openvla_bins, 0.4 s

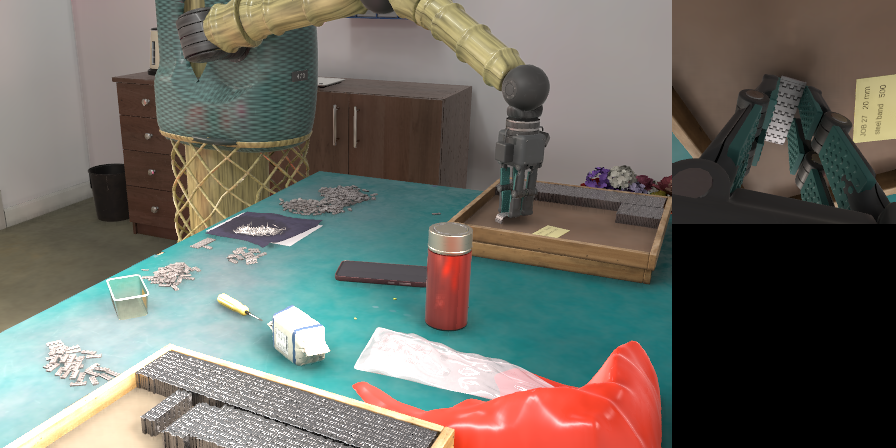R 357 -37 1425, 0 95 32, 41 29 -86, 20. Camera 495, 0 -95 -32

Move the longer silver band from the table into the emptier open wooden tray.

136 137 135 128 128 128 68
